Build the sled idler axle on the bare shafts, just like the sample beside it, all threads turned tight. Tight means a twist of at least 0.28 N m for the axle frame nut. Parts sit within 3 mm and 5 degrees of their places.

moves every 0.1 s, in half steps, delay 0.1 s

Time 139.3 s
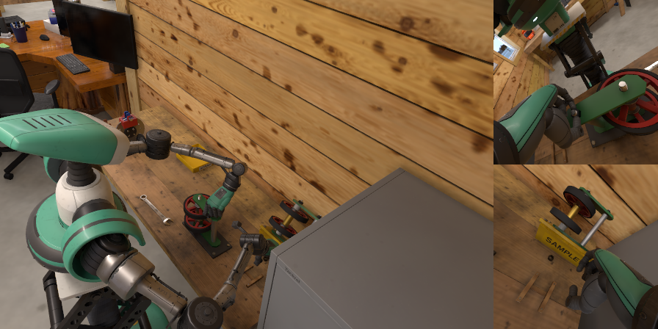C538 R538773460498600500577501564017t517525607i517569608m506544574r490540566l479539560e487714366 L488761500500600499582500557005t517467607i518439608m506455563r490457556l478458550e431703532

hold
hold
L499502506504518500500
L500502504504532500500
L500502504503538499500
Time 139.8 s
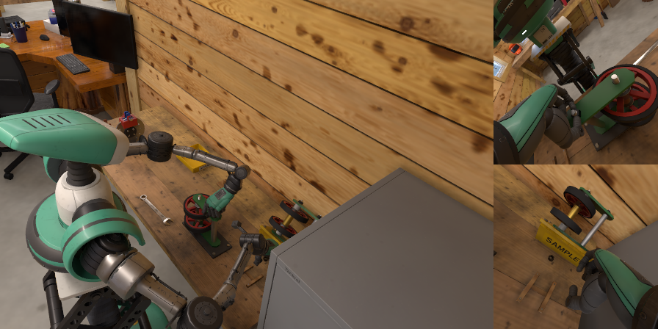C538 R538773460498600500577501564017t517525607i517569608m506544574r490540566l479539560e487714366 L487761500500600499588500548005t518467607i518438608m506455563r490457556l478458550e433702529

L500502504502538501500
L500502504502526501500
hold
hold
hold
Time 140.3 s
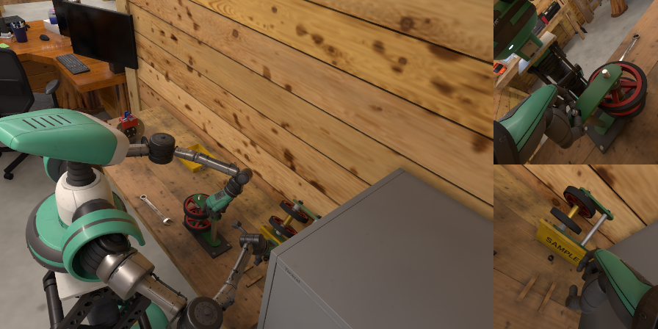C538 R538773460498600500577501564017t517525607i517569608m506544574r490540566l479539560e487714366 L487761499500600499595500531005t520467607i518438608m506455563r490457556l478458550e434702527

hold
hold
hold
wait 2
Lt498485490i503516491e503488499
L500500507t500497499i501503499
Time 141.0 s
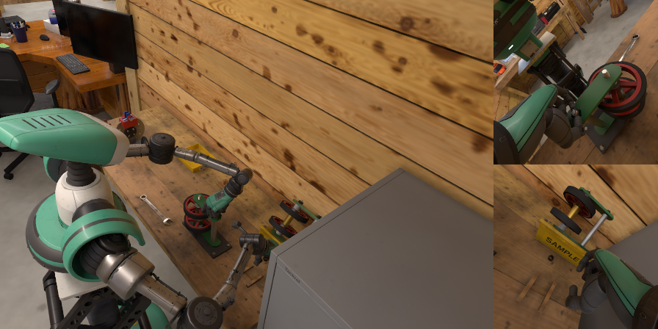C538 R538773460498600500577501564017t517525607i517569608m506544574r490540566l479539560e487714366 L487761499500600500595500531006t520468607i519438608m506455563r490457556l478458550e435701527

Lt500501500i499500500
L501500505t500502500i497499500
Lt502503500i499498500
Lt502504500i499497500
Lt501508501i499494500m500501503r500502502l500501502
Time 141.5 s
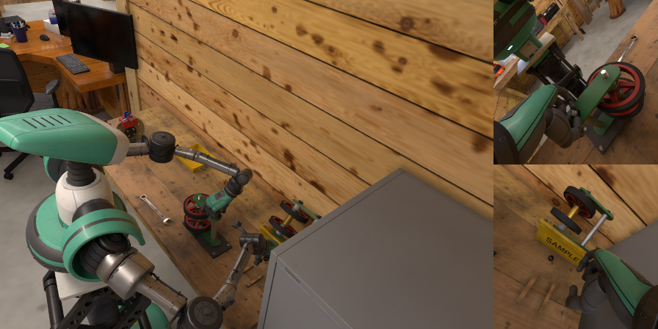C538 R538773460498600500577501564017t517525607i517569608m506544574r490540566l479539560e487714366 L487761500500600500595500530007t518468607i518437608m506455563r490457556l478458550e435700527

Lt500509501i498493500m500501506r500502504l501502505
Lt500510501r500502507l500501504
L503498502500494500500t500510499m500500506l501501506
L506500501500454500500m500500506
L506500501500410500500t500507498i500500501r500500504l501501504e467510550
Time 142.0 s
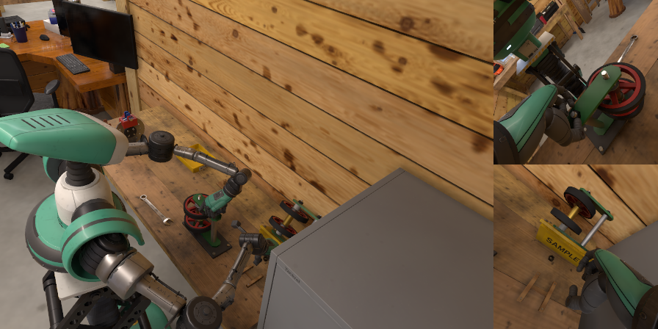C538 R537772460498600500577501564017t517525607i517569608m506544574r490540566l479539560e487714366 L486761500501600501594499535013t517472608i517430607m506456570r490459563l479461557e433701530

L507498504499386502500t501501498i500502500r500500502
L504500505497382501500t501490497i501508497m500500498r500500499l500500499
L501500503498382499500t502482495i503514494m500500497r500500497l500500497e418510581
L497498501497390498500t502483494i503514494m500500497r500500497l501500497
L497498501496430500500t502482492i503517491m500500497r500500497l501499497
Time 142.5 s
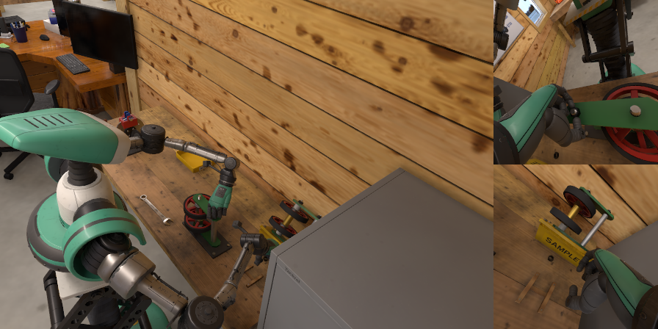C538 R538773461498600500577502564017t517525607i517569608m506544574r490540566l479539560e487713366 L488761501500600502518498598007t517468604i518436605m506456571r490459563l479461557e415704549

Lt504480490i503518490m500500497r500500497
L496500500497510501500t505478488i503521488m500500497l500500498
L493500500500530500500t506478487m500500497r500500497l500500498
L491500504500538500500t505477486i504523486m500500497l500500498
L488502504499538502500t505478485m500500497r500499497l500499498e524496484
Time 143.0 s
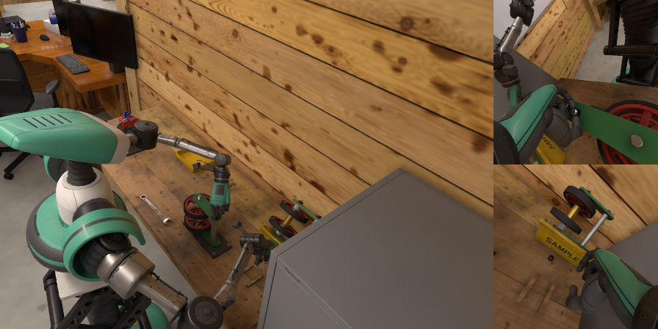C538 R538773460498600500577502564017t517525607i517569608m506544574r490540566l479539560e487713366 L488760501500600501514499599005t517466606i518435607m507456566r490460559l479460553e415704549

L487502506499538502500e525494482
L487504506500538500500i505524484m500499498l500499499
L487504506500526500500
Lr499499499l500499499
hold
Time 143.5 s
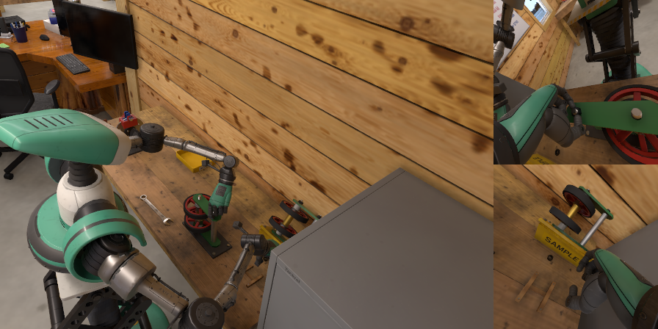C538 R539773460498600500577502564017t517525607i517569608m506544574r490540566l479539560e487713366 L489760501501600500535500594006t520466606i517435608m507455563r490459557l478459552e420703545

hold
L486502508t501482489i504519489r500499500
Lt500494497i501507497r501500500
Lt501501500i500499500
Lt501502500r500501500
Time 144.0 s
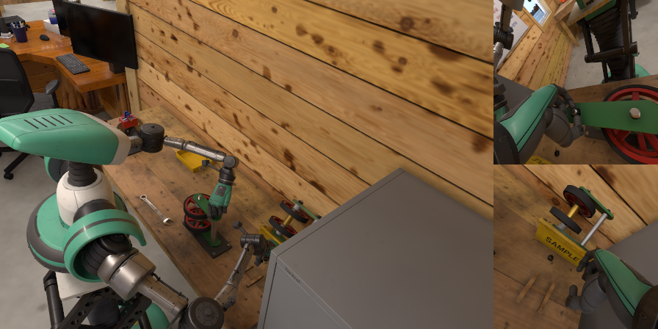C538 R538773460498600500577502564017t517525607i517569608m506544574r490540566l479539560e487714366 L488760501500600500535500594006t519466606i517434608m507455563r490458556l478458551e420703545

Lt501503501i500499500
L498500503500502500500t500504500i500498500
Lt500504500i500496500
Li499496500
hold
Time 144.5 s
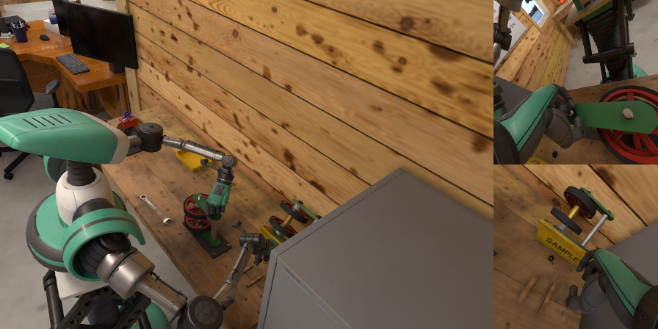C538 R538773460498600500577502564017t517525607i517569608m506544574r490540566l479539560e487714367 L487761502500600500536500593013t520471606i517430608m507455563r490459556l478458551e419703546

hold
L506502494500454500500
L511504490500416500500t498497500i500502500m500501511r500501510l501503509
L504502493500436500500t498495500i501504500e456498534
Li500504501
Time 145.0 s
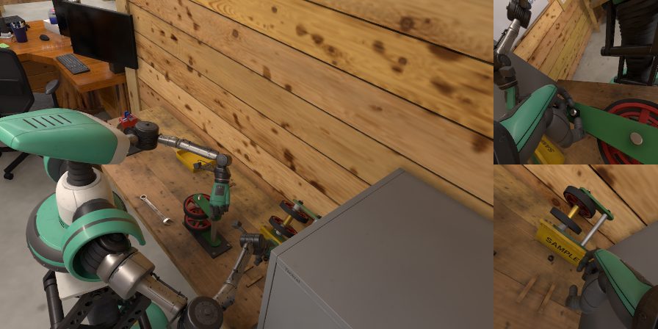C538 R538773460498600500577501564017t517525607i517569608m506544574r490540566l479539560e487714366 L488761501499600500498500600009t518469606i517432607m507456572r490460564l479461558e413704551

Lt499499500i500504501
L503502499500498500500t500505500i501504501
Li501505501
L500502500i501505501
Lt500501500i500502500
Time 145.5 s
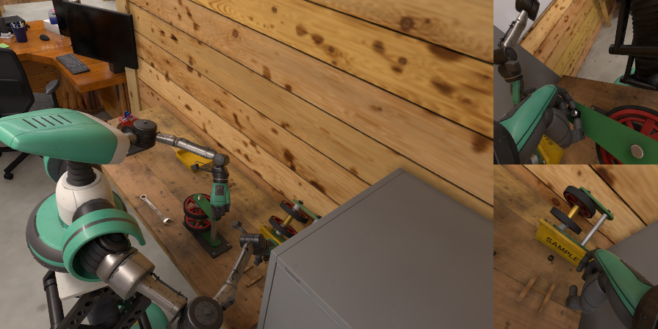C538 R538773460498600500577501564017t517525607i517569608m506544574r490540566l479539560e487713366 L488760501500600500496500600010t517472607i518439608m507456574r490460566l479461560e412704552

Lt501490496i501508495m500500499r500500499l500499499
Lt502480491i503516490m500500497r500500497l500500497
Lt503475486i505522485l501500497
Lm500500497r500500497l501500497
L499502502501504498500t503475485i505524483m500500497r500500497l501499497
L498502503500516500500m500500497r500500497
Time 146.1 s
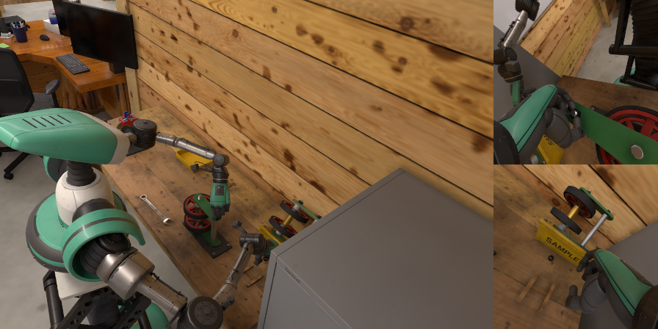C538 R538773460498600500577501564017t517525607i517569608m506544574r490540566l479539560e487713366 L488760501500600500497500600006t518468606i518439608m507456570r490460562l479461556e412704552

L494502506500528500500m500500497r500500497l500500498
L491504506500534500500i505525482m500500497r500500497l500500498
L489504510500538500500
L489504510502540501500m500500497r500499497l500499498
L489504510502536501500
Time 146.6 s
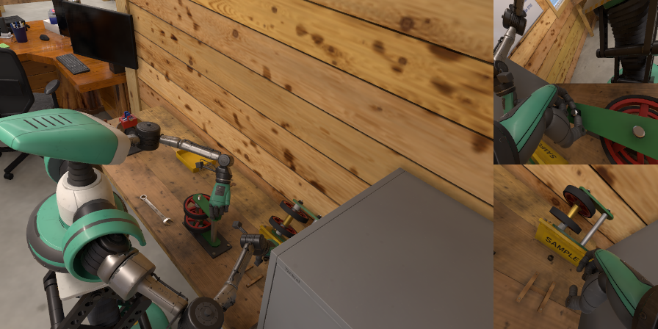C538 R538773460498600500577502564017t517525607i517569608m506544574r490540566l479539560e487713366 L488760501500600500525500597005t521467607i518437609m507456566r490460558l479460553e418704547

L491504511502524501500
Lt498477484m500499498r499499499l500499499
hold
hold
L490506513500512500500r500498499
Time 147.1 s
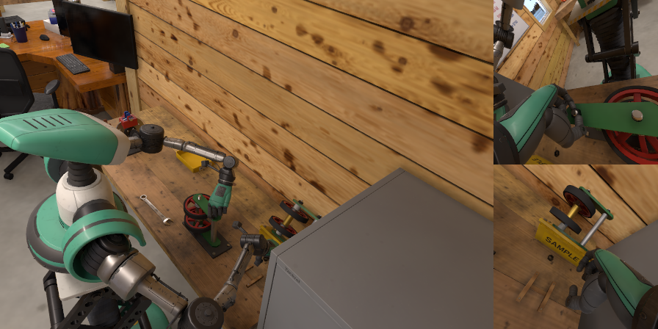C538 R538773460498600501577501564017t517525607i517569608m506544574r490540566l479539560e487713366 L488760501500600500534500594006t522467607i518437609m507455563r490458556l478459551e420704545

L490506513500518500500
L490506513502516501500
hold
hold
L492504514t498482489i504521486
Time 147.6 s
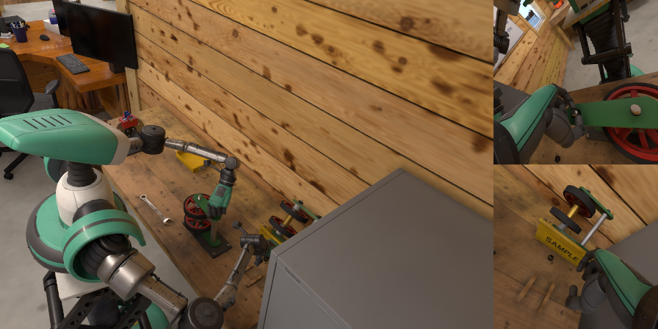C538 R538773460498600501577501564017t517525607i517569608m506544574r490540566l479539560e487713366 L488760500500600500541500591006t522467607i518437609m507455563r490457556l478459551e422704543

Lt499493497i502508497e498494503
L492502514t500501500i500500501
R497498505498502499500 Li499499500
R500506512498514499500 L497504510t501504501i499499500
R503514518500530500500 L498502508t501504500i500499499
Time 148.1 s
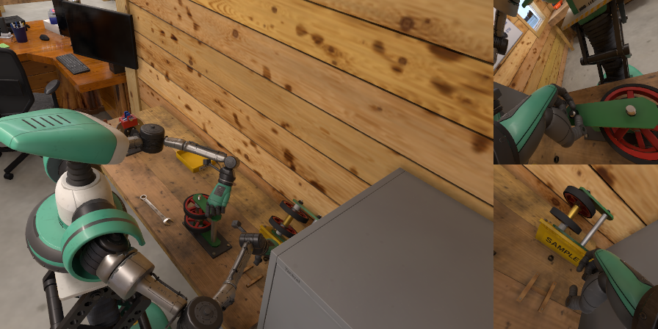C538 R538773461498600500579501561017t517525607i517569608m506544574r490540566l479539560e488714368 L487760502500600501542499591008t522468607i517435609m507455563r490457556l478459551e421703544

R504526528500548500500 L497484510t499506500i499495499m500501502r500501501l500501501
R506532536499562497500e511532567 L491466518t497506501i499494499m500501505r500501502l501502503
R505536545499574497500 L475460546t496505500i500496499m500500506r500502506l500502505
R505538550499584497500 L457466575t496502500i500500499m500500506r500501504
R503542553497588498500 L448474595i500501500m500500506r500501507l500500502e439486547
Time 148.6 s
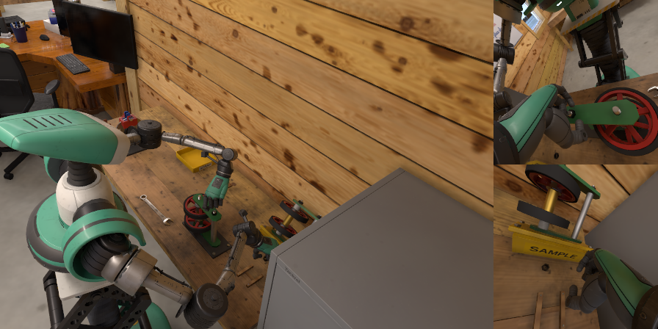C538 R540782471499600502600501506017t517525607i517570608m506544574r490540566l479539560e489724387 L482753511500600501543499590018t519476607i517429608m507456569r490459561l478461555e415700550

R504542551497586498500 L445484600i500501500m500501505r500501505l501500502e438482544
R504538547497578498500 L446498601499500502500r500501503
R504534540498566499500 L447512599r500500502
R504526533498550499500 L448528595r500500501l500500502
R503518523498534499500 L449540593
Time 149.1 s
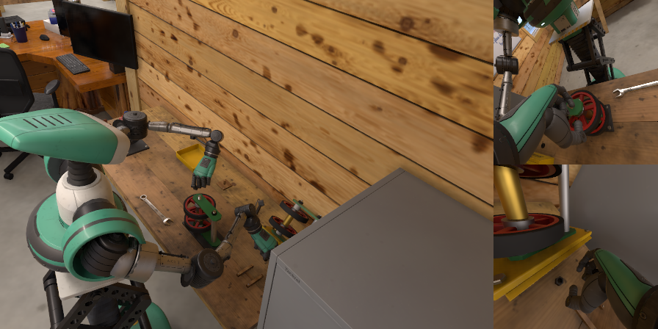C538 R541792482499600500583501444017t517525607i517570608m506544574r490540566l479539560e483728421 L468754538500600500542500591017t517476607i517430608m507457574r490460566l479461558e399700560

R500510512498518499500 L451552589500500500500l500500502e462508512
L454558584e472508509
L458560577e481512505
L459558571
L469546559
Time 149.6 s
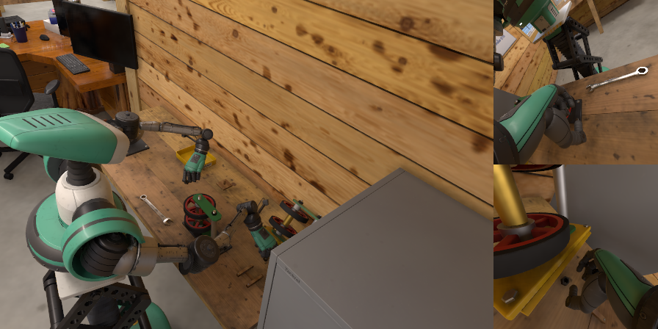C538 R541793484500600499578500437017t517525607i517570608m506544574r490540566l479539560e481727426 L456770561500600500542500591017t517476607i517430608m507457574r490460566l479461560e392703562

L477532542
L489516519
L497504505
hold
hold
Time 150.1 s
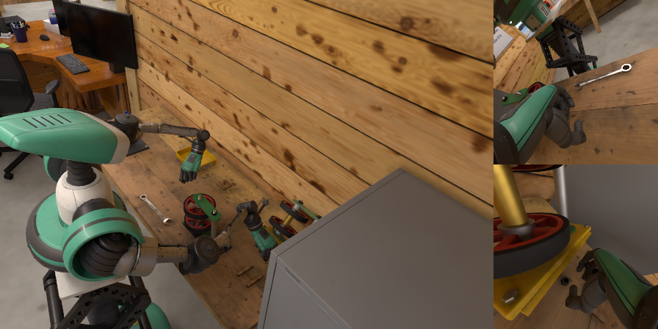C538 R541793484500600499578500437017t517525607i517570608m506544574r490540566l479539560e481727426 L453774567500600500543500591017t517476607i517430608m507457574r490460566l479461560e391704562

hold
R502516501
R502532501
R502536501
R502528501
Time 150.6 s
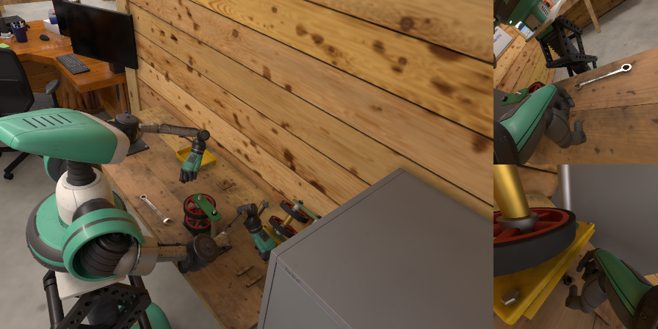C538 R542798484500600499578500437017t517525607i517570608m506544574r490540566l479539560e479727429 L453774567500600501543499590017t517476607i517430608m507457574r490460566l479461560e391704562

R501524498
R498522499
R500520500
R500518500
R500512500
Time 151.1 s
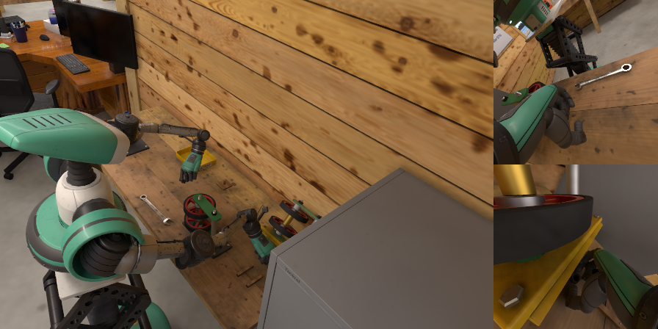C538 R542804484500600499578500437017t517525607i517570608m506544574r490540566l479539560e476727433 L453774567500600501543499590017t517476607i517430608m507457574r490460566l479461560e391704562

hold
Ri499500501
hold
Rt501503500i500498501
R499500497502500501500t501505500i501496501
R499500495i500495500
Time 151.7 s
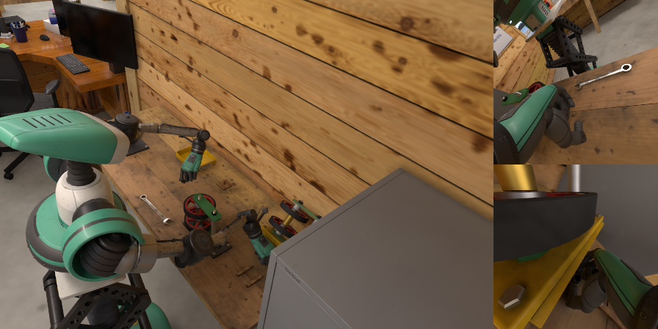C538 R542804484500600500578500437014t517527606i517568608m506544574r490540566l479539560e476728433 L453774567500600501543499591017t517476607i517430608m507457574r490460566l479461560e391704562

Rt500503500i500495500
Ri501495500
Rt500501500
Rt500502500i500497500
Rt500499499i500499499
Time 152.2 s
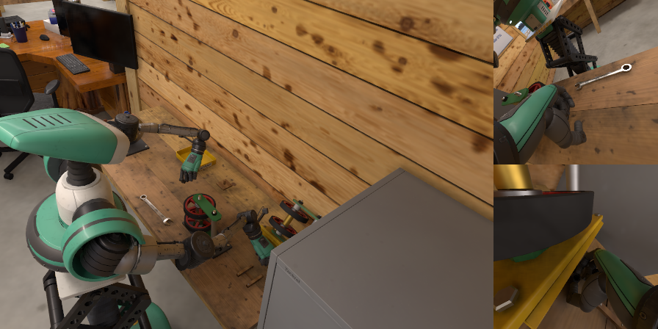C538 R542805483500600500578500437008t518530607i518562608m506544574r490540566l479539560e477728432 L453774566500600501543499590017t517476607i517430608m507457574r490460566l479461560e391704562

Rt500502498i500497498m500500498r500500498l500500498
Rt500505497i501494497m500500497r500500497l501500497
R500498500t501507498m500500497
Rt500507498i501493498m500500497r500500497l501501497
Ri501492497m500500497r500500497
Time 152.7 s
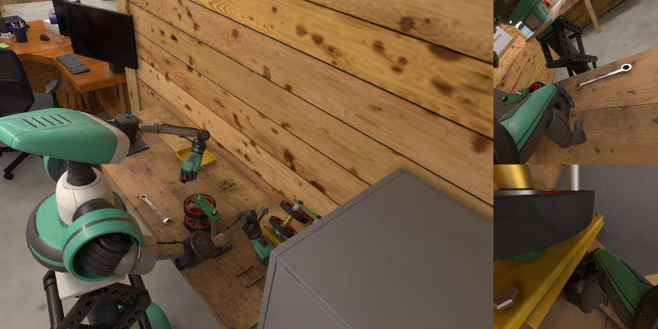C538 R542805483500600500578500437006t518531606i518561607m506544571r490540563l479539557e477728432 L453774567500600501543499591017t517476607i517430608m507457574r490460566l479461560e391704562

R500496500m500500497l500500498
R500482500m500500497r500500497l500500498
R500464500
R500454500m500500497r500501497l500501498
R495452504e520488479
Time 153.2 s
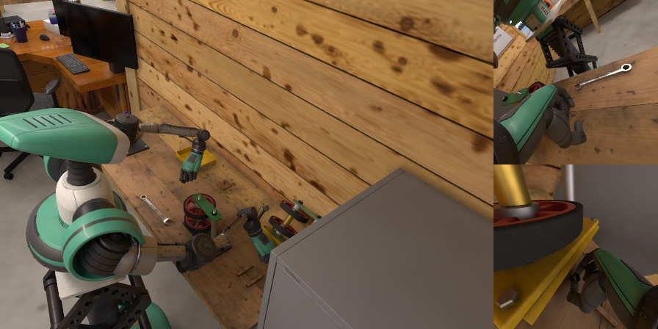C538 R542798483500600500578500437006t518532606i518561608m506544567r490540559l479540554e479728428 L453774567500600501543500591017t517476607i517430608m507457574r490460566l479461560e391704562

R481446519i502491496m500500497r500501498l500501498
R465440539
R446436559
R434436570500498500500i501492496m500501499r500501499l500501499
R433438572500490500500
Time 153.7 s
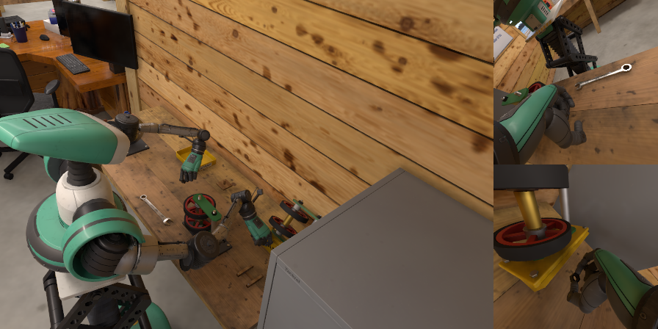C538 R529781497500600501579500439006t518532606i518561608m506544563r490541557l478542551e480724432 L453774567500600501543500591017t517476607i517430608m507457574r490460566l479461560e391704562

R440444564500476500500t500505497r499501499
R450456552500448500500i501493496r499501499e513492487
R463468538500424500500t500505498e530496455
R470474531499412502500e535498442
R467474531499408502500e532498442
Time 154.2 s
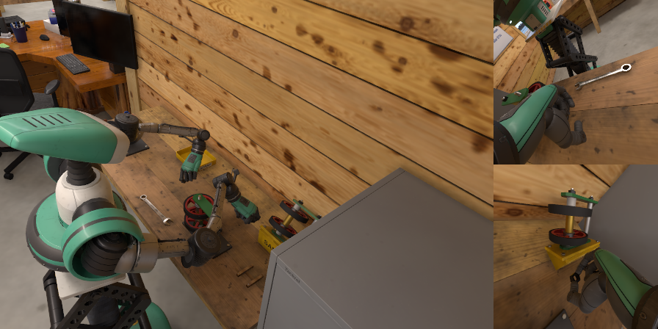C538 R519771509500600500599500485006t518532606i518561608m506545563r490542556l478542551e483722427 L453774566500600501543500590017t517476607i517430608m507457574r490460566l479461560e392704562

R466472533502406501500e529492445
R466472533502408501500e526488450
R467472531502408501500e522484460
R465474530501408503500r500501500
R465472530502408501500
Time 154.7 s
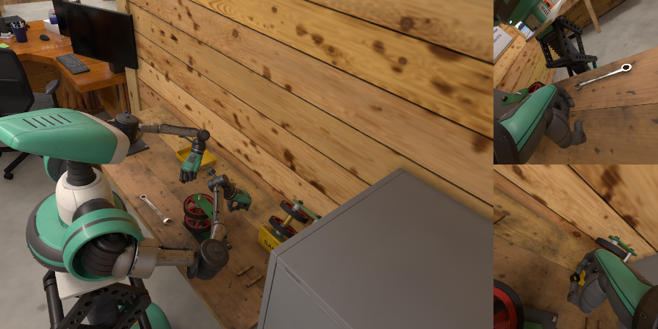C538 R508763518500600499570501571006t518532606i518561608m506545563r490543556l478542551e489719416 L453774566500600501543499591017t517476607i517430608m507457574r490460566l479461560e391704562

R465472530502408501500
R464472529502408501500
R462474528501408503500
R460474527501408503500
R458474526503408502500
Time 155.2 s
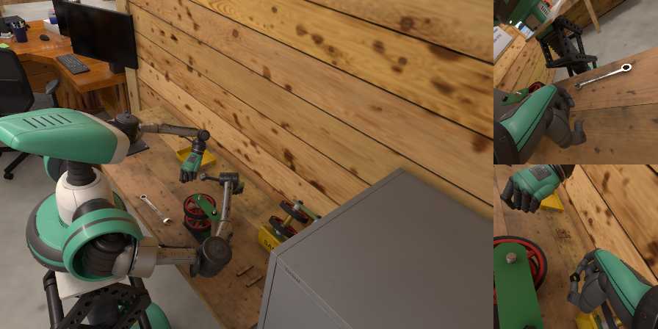C538 R499757525501600499501501600006t518532606i518561608m506545563r490543556l478542551e490715419 L453774566500600501543499590017t517476607i517430608m507457574r490460566l479461560e391704562

R456478523503408502500
R454480519502408501500
R451484512500408500500
R446490507500406500500e461468579
R446494500501406503500e459452580
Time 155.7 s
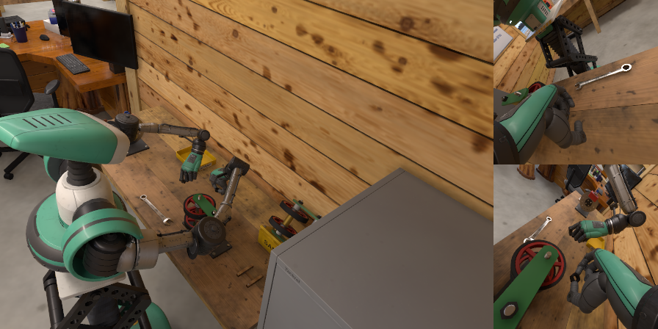C538 R486753530500600500425500566006t518532606i518561608m506545563r490543556l478542551e483710437 L453774567500600501543499590017t517476607i517430608m507457574r490460566l479461560e391704562

R448498494499410502500e451442580
R453498493500418500500e439446578
R457496493501430498500e435460568
R462496493500452500500
R465500493500472500500
